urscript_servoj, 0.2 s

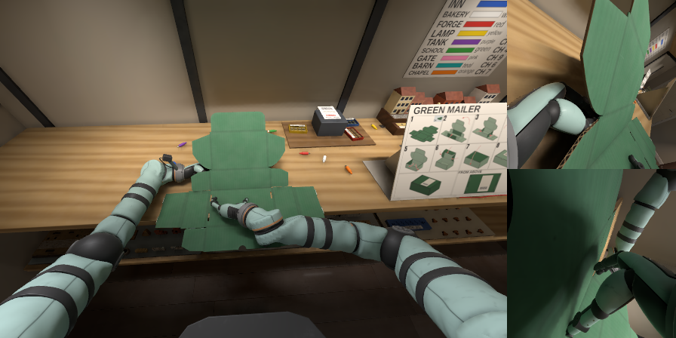R joints 49 30 -66 111 13 -55 6, 479 49 857, 83 3 -55, 0 100 5, 81, tips 7 -11 102, 14 90 104, 3 90 105. L joints 49 23 -13 45 135 -88 36, 581 99 883, -44 -90 -4, -86 41 30, 0, tips 11 -36 103, 18 -42 105, 3 -41 105. Torso joints 236. Base. Head -3 39. Camera 148 -4 1361, 68 -4 -73, -5 -100 1
servoj([0.8504, 0.5230, -1.1542, 1.9339, 0.2248, -0.9677, 0.1109]) # right
rq_move(0) # right
set_thumb([0.007, -0.011, 0.102]) # right
set_index([0.014, 0.090, 0.104]) # right
set_middle([0.003, 0.090, 0.105]) # right
servoj([0.8601, 0.4007, -0.2284, 0.7899, 2.3495, -1.5283, 0.6256]) # left
rq_move(255) # left
set_thumb([0.011, -0.036, 0.103]) # left
set_index([0.018, -0.042, 0.105]) # left
set_middle([0.003, -0.041, 0.105]) # left
set_torso([0.236])
set_base([0.000, 0.000, 0.0000])
set_head([-0.0517, 0.6794])

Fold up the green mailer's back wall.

servoj([0.8478, 0.5210, -1.1595, 1.9232, 0.2266, -0.9645, 0.1115]) # right
set_thumb([0.023, -0.010, 0.103]) # right
set_index([0.022, 0.088, 0.105]) # right
set_middle([0.004, 0.090, 0.105]) # right
servoj([0.8752, 0.3949, -0.2179, 0.7682, 2.3571, -1.5616, 0.5686]) # left
set_thumb([0.013, -0.038, 0.103]) # left
set_index([0.017, -0.040, 0.104]) # left
set_middle([0.003, -0.040, 0.105]) # left
